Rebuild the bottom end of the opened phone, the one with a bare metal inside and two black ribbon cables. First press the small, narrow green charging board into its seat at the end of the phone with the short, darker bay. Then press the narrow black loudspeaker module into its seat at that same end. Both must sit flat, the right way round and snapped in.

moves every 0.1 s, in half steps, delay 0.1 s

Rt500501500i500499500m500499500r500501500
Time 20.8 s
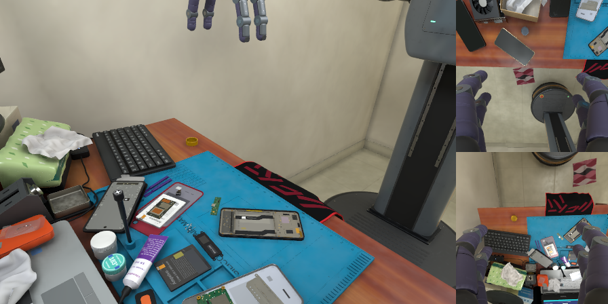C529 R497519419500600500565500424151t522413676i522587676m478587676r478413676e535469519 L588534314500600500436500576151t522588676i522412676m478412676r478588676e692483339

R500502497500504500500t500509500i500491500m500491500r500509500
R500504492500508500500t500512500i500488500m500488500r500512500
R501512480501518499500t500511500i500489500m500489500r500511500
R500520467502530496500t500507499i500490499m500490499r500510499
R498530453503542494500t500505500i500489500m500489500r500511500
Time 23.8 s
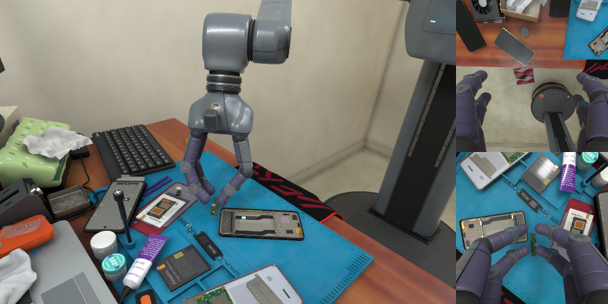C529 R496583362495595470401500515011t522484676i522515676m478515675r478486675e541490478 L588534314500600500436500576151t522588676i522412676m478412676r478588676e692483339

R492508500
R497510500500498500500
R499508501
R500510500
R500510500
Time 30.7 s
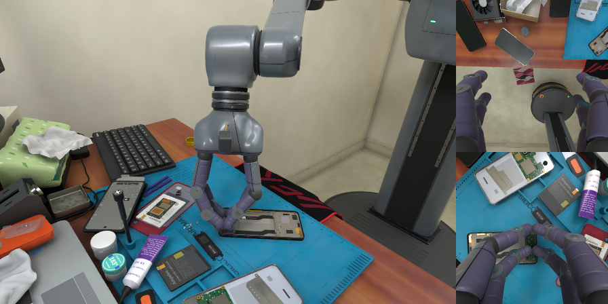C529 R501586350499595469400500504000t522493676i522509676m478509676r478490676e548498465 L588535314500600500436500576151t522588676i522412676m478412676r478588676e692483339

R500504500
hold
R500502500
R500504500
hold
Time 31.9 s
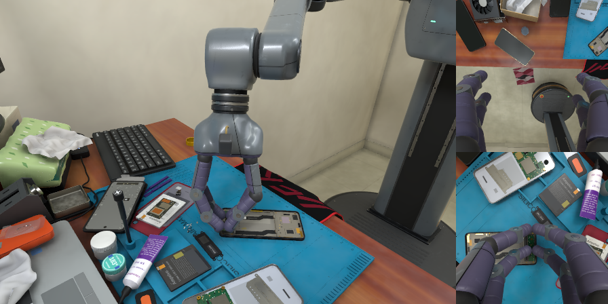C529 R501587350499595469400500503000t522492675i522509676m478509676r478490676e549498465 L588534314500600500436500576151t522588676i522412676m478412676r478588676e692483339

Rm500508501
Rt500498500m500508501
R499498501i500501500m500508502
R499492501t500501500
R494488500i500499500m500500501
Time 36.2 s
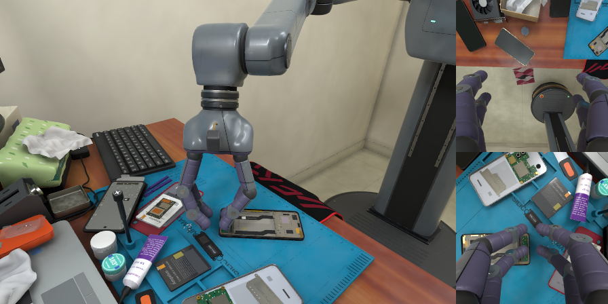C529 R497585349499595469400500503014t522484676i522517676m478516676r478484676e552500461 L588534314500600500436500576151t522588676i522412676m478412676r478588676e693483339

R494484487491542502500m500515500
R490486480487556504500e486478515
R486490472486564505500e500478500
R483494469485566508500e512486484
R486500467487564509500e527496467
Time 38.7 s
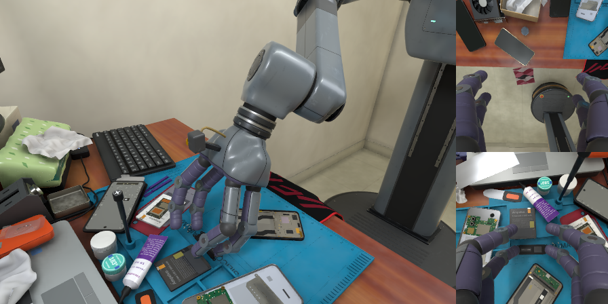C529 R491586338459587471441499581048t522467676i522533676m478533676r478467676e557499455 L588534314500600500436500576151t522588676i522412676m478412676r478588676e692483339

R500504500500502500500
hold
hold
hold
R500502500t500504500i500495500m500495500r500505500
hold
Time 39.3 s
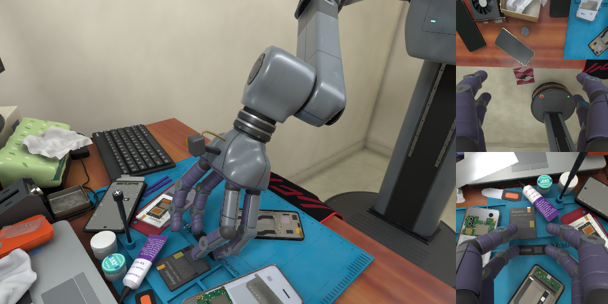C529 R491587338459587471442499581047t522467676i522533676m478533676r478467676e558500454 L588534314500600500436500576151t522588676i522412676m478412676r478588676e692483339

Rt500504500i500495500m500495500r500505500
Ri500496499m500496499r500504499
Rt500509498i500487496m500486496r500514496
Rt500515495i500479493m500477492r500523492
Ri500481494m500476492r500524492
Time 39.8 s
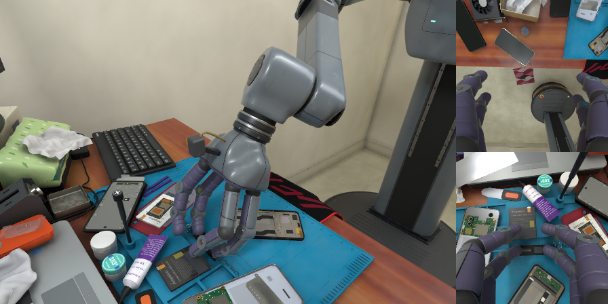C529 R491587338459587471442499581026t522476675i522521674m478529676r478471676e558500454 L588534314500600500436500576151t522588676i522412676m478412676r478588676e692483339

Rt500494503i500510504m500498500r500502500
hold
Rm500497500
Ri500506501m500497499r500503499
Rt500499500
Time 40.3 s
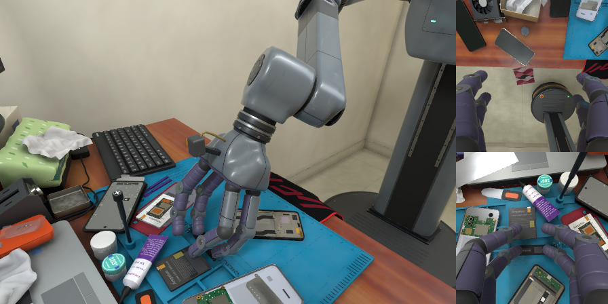C529 R491587338459587471442499581033t522474676i522526676m478529677r478471676e558500454 L588534314500600500436500576151t522588676i522412676m478412676r478588676e692483339

Rm500496499
Rr500504499
hold
Rm500495499r500505499
hold
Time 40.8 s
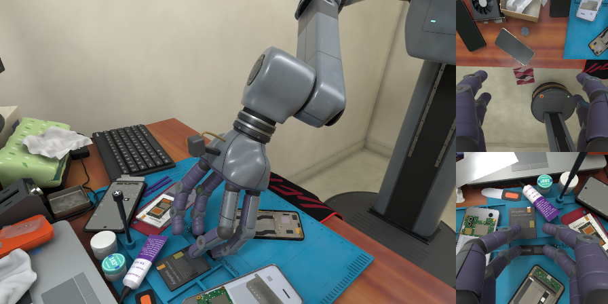C529 R491587338459587471442499581035t522473676i522527676m478529676r478471676e558500454 L588534314500600500436500576151t522588676i522412676m478412676r478588676e692483339

hold
Rm500494499r500506499
Rm500494498
hold
Rm500493498r500506498
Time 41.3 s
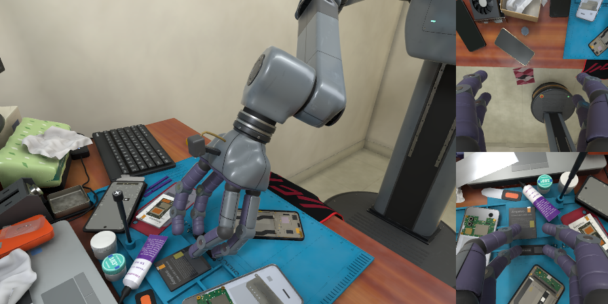C529 R491587338459587471442499581035t522473676i522527676m478529676r478471677e558500454 L588534314500600500436500576151t522588676i522412676m478412676r478588676e692483339

Rr500507498
hold
Rm500492498
Rr500508498
R501496501
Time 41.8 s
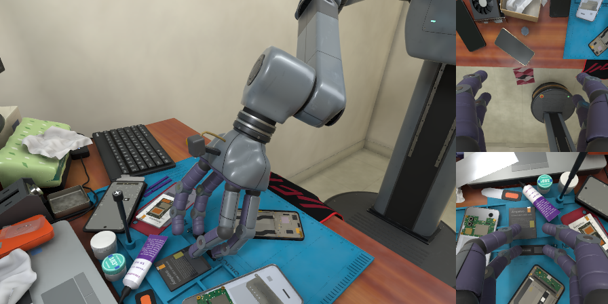C529 R491587338459587471442500581035t522473676i522527676m478529676r478471676e558500454 L588534314500600500436500576151t522588676i522412676m478412676r478588676e692483339

R501492501
R500486500m500491498r500509497
R499484501
R498484504500494500500
R501488507500486500500m500490497r500509497
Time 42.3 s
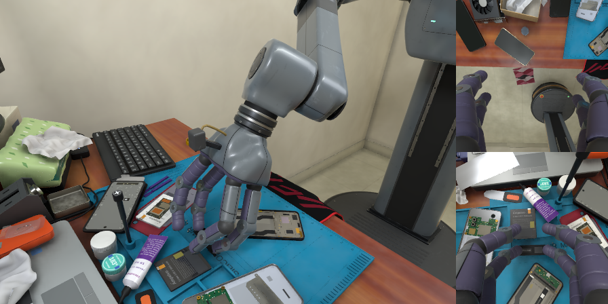C529 R491584338459587471441499581035t522473676i522527676m478529676r478472676e557499455 L588534314500600500436500576151t522588676i522412676m478412676r478588676e692483339

R503490516500474500500m500489497e464472541
R507488529500462500500r500510497e449464560
R509488543500448497500e441468581
R514490552500436497500m500488497e442482590 Le500496500
R514492552499432499500m500488496e452496584
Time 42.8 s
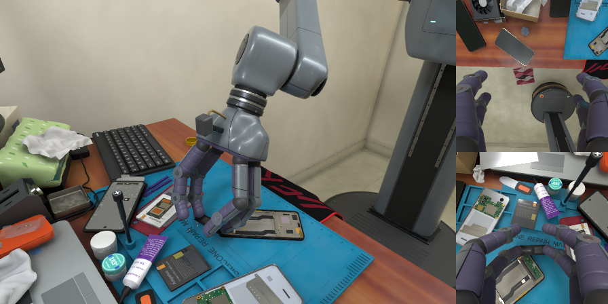C529 R493581345472587459417499555035t522473676i522527676m478529676r478472676e546491468 L588534314500600500436500576151t522588676i522412676m478412676r478588676e692483339

R513498547499436499500r500511497e464508570
R513500545501440499500m500487496e476520560
R515502543501438499500e482546554
R513504545500436497500m500487496r500512497e488568543
R512510549500436497500e497576532
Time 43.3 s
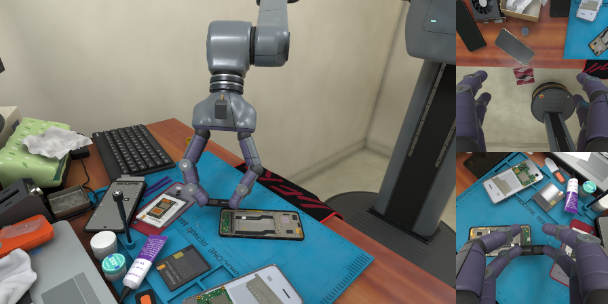C529 R498581357499587450400499499035t522473676i522527676m478529676r478471676e537495487 L588534314500600500436500576151t522588676i522412676m478412676r478588676e693483339

R510514550501434499500m500486496r500513497e505564514
R509520540501440499500r500513496e510538493
R510522529500448497500r500514496
R506520516501462499500m500486496
R501516507501476499500
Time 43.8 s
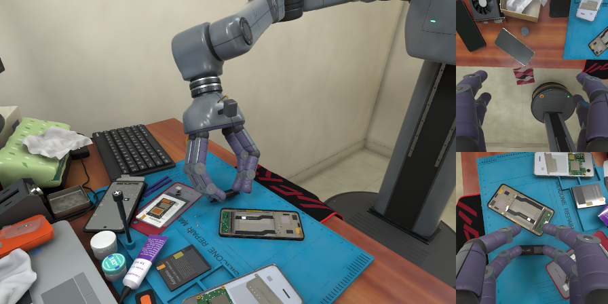C529 R502585368526587457415500448035t522473676i522527676m478528676r478471677e538509490 L588535314500600500436500576151t522588676i522412676m478412676r478588676e692483339

R501508501r500515496
Rr500515495
R500500500501500501500m500485496
Rr500516495
R500500500500500500500m500484495
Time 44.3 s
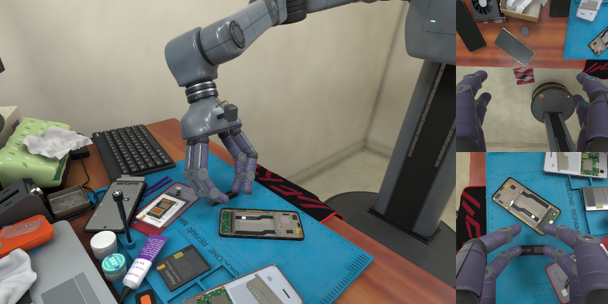C529 R502587369529587460419500441035t522473676i522527676m478529676r478471676e540510486 L588534314500600500436500576151t522588676i522412676m478412676r478588676e692483339

Rt500498500i500502500m500486495r500514495
Rt500494500i500506500m500491496r500510496
Rm500492496r500509496
Rm500492496r500508496
Rm500493497r500507497
Rr500506497
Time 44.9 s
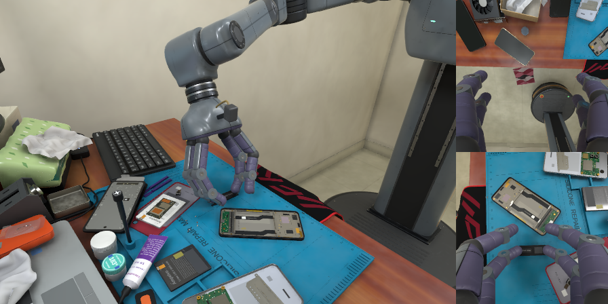C529 R502587369529587460419500441046t522467676i522533676m478529675r478471675e540510486 L588534314500600500436500576151t522588676i522412676m478412676r478588676e693483339

Rm500494498r500506498
R500494500m500495498r500505498
R500490500r500504499
R500486500m500496499
R501484501m500497500r500503500
R500488500m500498500r500502500
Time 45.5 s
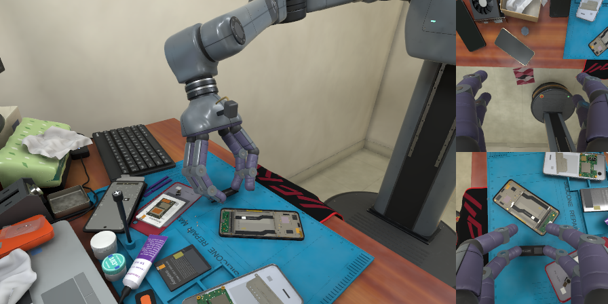C529 R502585369529587460419500441047t522467676i522533676m478529674r478471674e539509486 L588534314500600500436500576151t522588676i522412676m478412676r478588676e693483339

hold
Rm500499500r500501500
Rm500500501r500500501
Rt500503500i500497500
R501498501500506500500t500512500i500489500m500502501r500498501
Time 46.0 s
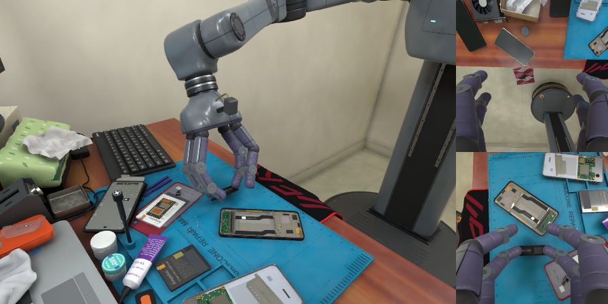C529 R502584369529587460419500441047t522467676i522533676m478529675r478471675e539509486 L588535314500600500436500576151t522588676i522412676m478412676r478588676e693483339

R501496501501516501500t500513500i500488500
R499494501504534502500t500513500i500488500
R499492501506550503500t500506500i500495500e482480546
R496492501507560505500t500504500i500495500m500501500r500499500e484476542
R493494501508562503500t500506498i500492497m500491498r500509498e490476531
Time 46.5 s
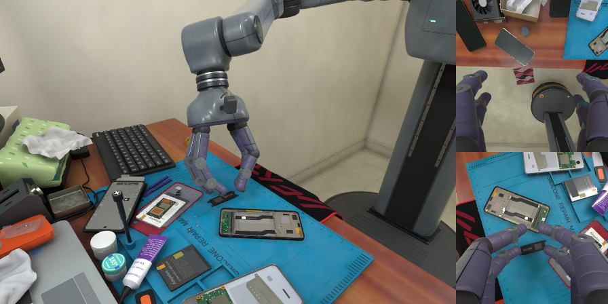C529 R501583369518588457407500463018t522483676i522520676m478531676r478469676e536507494 L588534314500600500436500576151t522588676i522412676m478412676r478588676e692483339

R493498501508564500500t500501500i500497500m500495500r500505500
R493498498507566499500t500499500m500489500r500511500
R492500497507568499500m500490501r500510501e502502490
R490500498509574498500t500510496i500485494m500486495r500514495e509532481
R490504498510580496500t500499500i500499500m500501500r500499500e515534465
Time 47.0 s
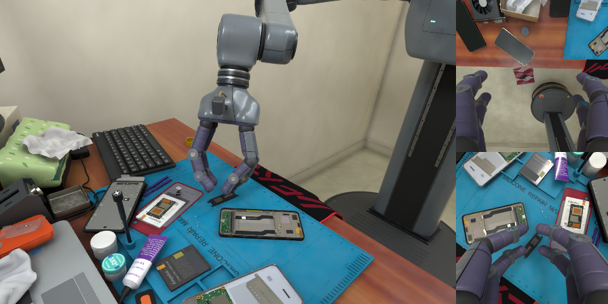C529 R498582369489592463404500529012t522485676i522516676m478519676r478481676e535503497 L588534314500600500436500576151t522588676i522412676m478412676r478588676e692483339

R490508498510576496500t500498501i500503501m500499501r500501501
R492506497507568496500t500494502
R496504498504550496500m500498501r500502501
R499504499503532497500
R499502501501516499500
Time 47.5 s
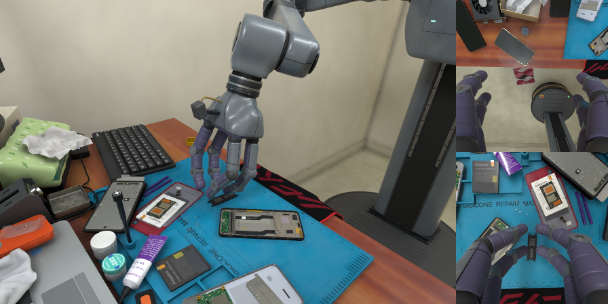C529 R495584369476595480438500578012t522484676i522516676m478516676r478484676e539508487 L588535314500600500436500576151t522588676i522412676m478412676r478588676e692483339

hold
R500500500
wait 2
R500502500
R500504500
R500506500
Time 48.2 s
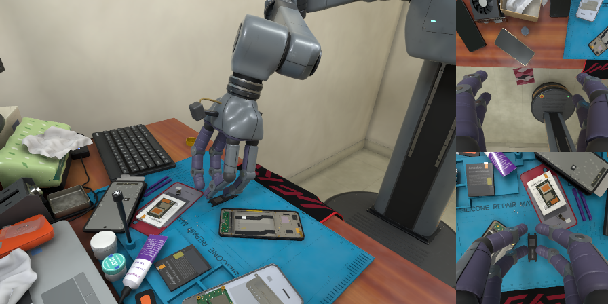C529 R495584369475595482441500581013t522484676i522516676m478516676r478484676e540508485 L588534314500600500436500576151t522588676i522412676m478412676r478588676e693483339

R500508500500502500500
R500508500
R500508500
R500508500
R500508500
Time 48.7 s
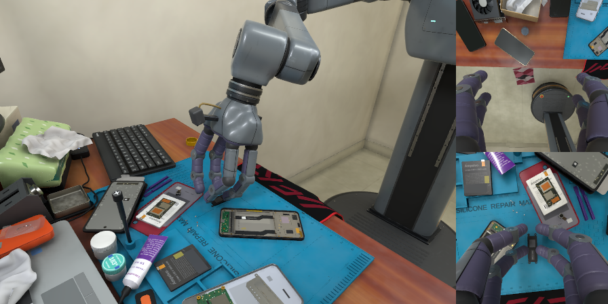C529 R495586369475595482442500581013t522484676i522516676m478516676r478484676e540509484 L588534314500600500436500576151t522588676i522412676m478412676r478588676e693483339

R500506500
R500504500
R500502500
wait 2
Rt500505500i500495500m500495500r500505500
hold
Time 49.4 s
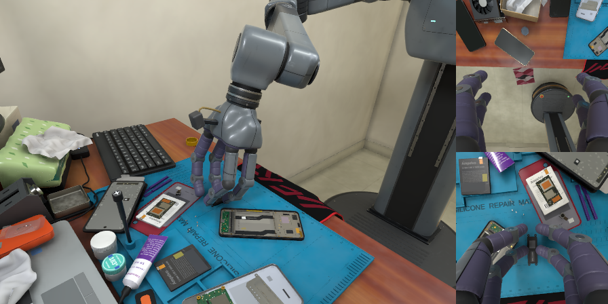C529 R495588369475595482442500581013t522484676i522516676m478516676r478484676e540510484 L588534314500600500436500576151t522588676i522412676m478412676r478588676e693483339

Rt500505500i500495500m500495500r500505500
Rt500505500i500495500m500495500r500505500
Rt500505500i500495500m500499500r500501500
Rt500502500i500498500m500498499r500502499
Rt500502498i500496498m500493497r500507497
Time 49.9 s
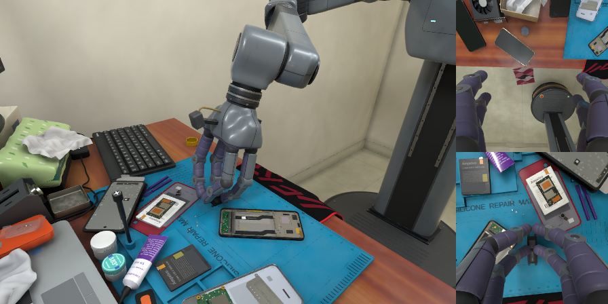C529 R495588369475595482442500581000t522491676i522510676m478512677r478488677e540510484 L588534314500600500436500576151t522588676i522412676m478412676r478588676e693483339

hold
Rt500503498i500495497m500491496r500509496
Rt500502499i500497498m500493497r500507497
hold
Ri500498499
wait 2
R500494500
R500490500e497488500
R500484500
R501482499500494500500
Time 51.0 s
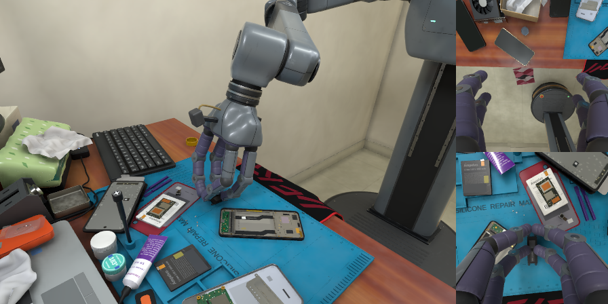C529 R495586368475595482442500581000t522492675i522508675m478512677r478488677e540509484 L588535314500600500436500576151t522588676i522412676m478412676r478588676e693483339

R503478492500482500500
R507476481500464500500
R512480460500442500500
R518486443500428500500e513484461
R520496439500426500500e521484449
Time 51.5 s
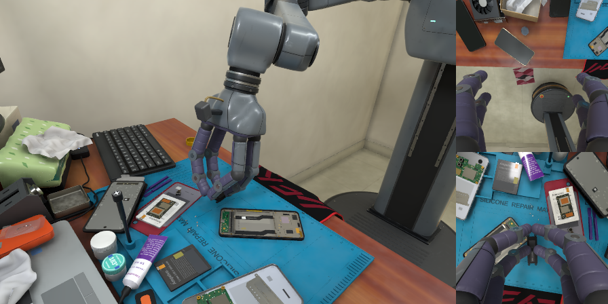C529 R497581362482595475418500557000t522492675i522508675m478512677r478488677e540507483 L588534314500600500436500576151t522588676i522412676m478412676r478588676e693483339

R517502441500430500500e531498439
R515512454500440500500e534506442
R510518469500454500500
R505514485499472501500
R502506496499488501500
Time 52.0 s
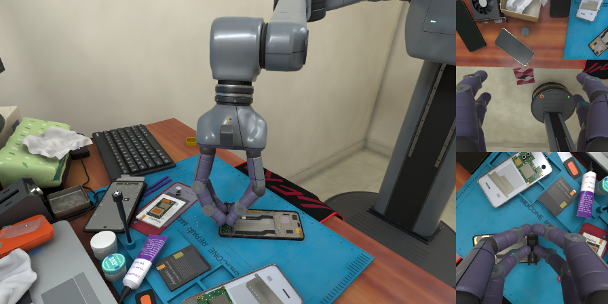C529 R502583349499595470400500505000t522492675i522508675m478512677r478488677e548506467 L588535314500600500436500576151t522588676i522412676m478412676r478588676e693483339

hold
hold
hold
hold
R500502500
R500504500
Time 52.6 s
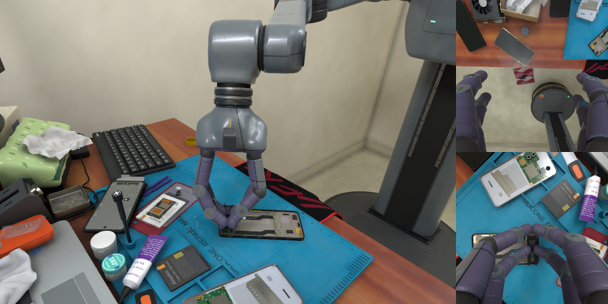C529 R502584349499595469400500503000t522492675i522508675m478512677r478488677e549507467 L588535314500600500436500576151t522588676i522412676m478412676r478588676e692483339

R501506501
R501506501
R499508501
R499506501
R500506500
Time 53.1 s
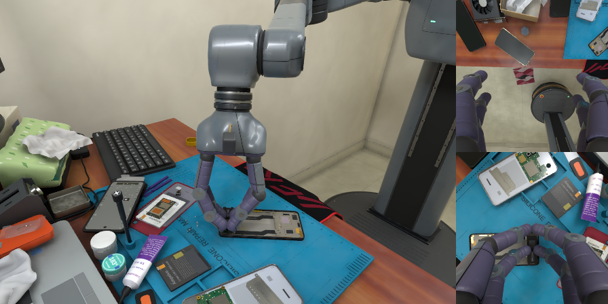C529 R502586349499595469400500503000t522492675i522508675m478512677r478488677e549508466 L588534314500600500436500576151t522588676i522412676m478412676r478588676e692483339

R500506500
R500506500
R500508500
R500510500
R500512500
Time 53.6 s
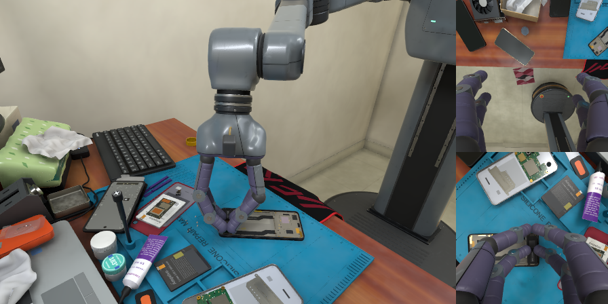C529 R502587349499595469400499503000t522492675i522508675m478512676r478488676e550508466 L588534314500600500436500576151t522588676i522412676m478412676r478588676e692483339

R500514500
R500518500m500493498
R500520500
R499502499
R500502500
